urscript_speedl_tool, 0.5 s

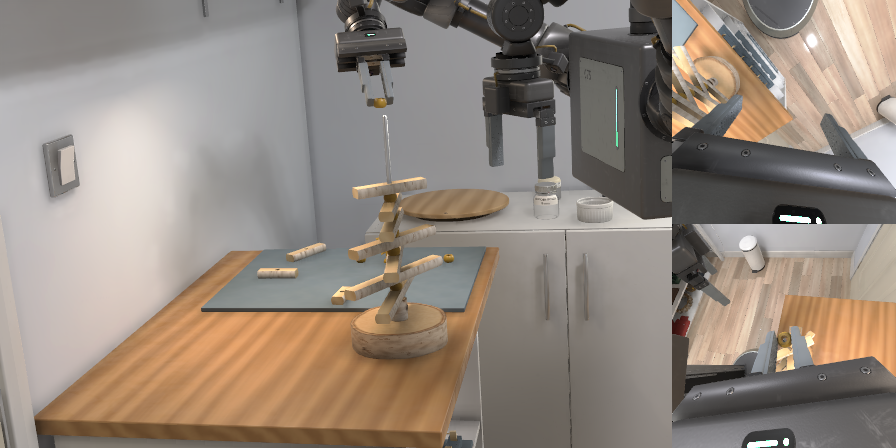R 52 201 1621, 8 71 -70, -99 -1 -11, 20. L 238 289 1433, 0 100 0, 42 1 -91, 110. Base. Camera 611, -2 24 97, 100 8 0

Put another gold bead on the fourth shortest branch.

speedl(in_tool([-0.032, -0.008, 0.047, 0.00, 0.00, 0.00]), a=5) # right
rq_move(255) # right
speedl(in_tool([0.000, 0.000, 0.000, 0.00, 0.00, 0.00]), a=5) # left
rq_move(0) # left
set_base([0.000, 0.000, 0.000])
